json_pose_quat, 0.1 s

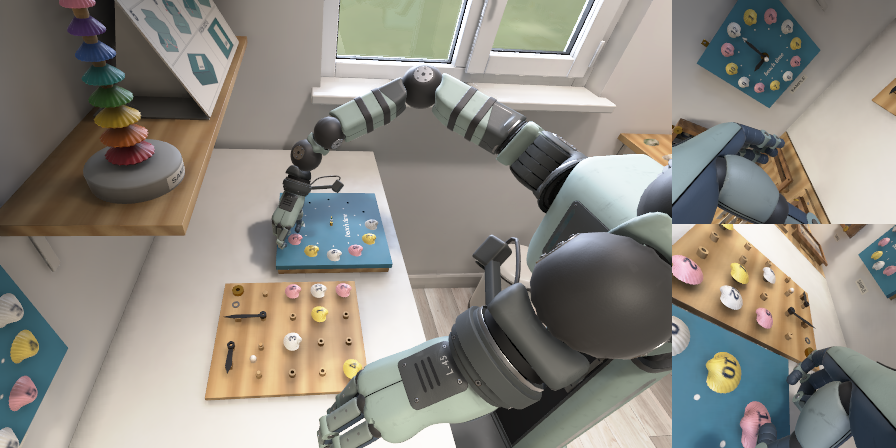R 560 -321 51, -2 0 -100, 60 80 -1, 29, tips 13 10 91, 13 68 91, 5 37 63, -8 34 56. L 527 194 334, 0 0 -100, -100 0 0, 81, tips 13 10 103, 18 -89 104, 3 -89 105, -11 -90 102. Base. Camera 615 303 672, -19 -72 -67, -98 19 7
{"right": {"position": [0.560, -0.321, 0.051], "rotation": [0.008, -0.318, -0.948, 0.000], "gripper": 0.029, "thumb": [0.013, 0.010, 0.091], "index": [0.013, 0.068, 0.091], "middle": [0.005, 0.037, 0.063], "ring": [-0.008, 0.034, 0.056]}, "left": {"position": [0.527, 0.194, 0.334], "rotation": [0.000, 0.707, -0.707, -0.001], "gripper": 0.081, "thumb": [0.013, 0.010, 0.103], "index": [0.018, -0.089, 0.104], "middle": [0.003, -0.089, 0.105], "ring": [-0.011, -0.090, 0.102]}, "base": [0.000, 0.000, 0.000]}

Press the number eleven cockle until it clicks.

{"right": {"position": [0.563, -0.315, 0.049], "rotation": [0.009, -0.319, -0.948, 0.000], "thumb": [0.013, 0.011, 0.091]}, "left": {"position": [0.527, 0.193, 0.334]}}
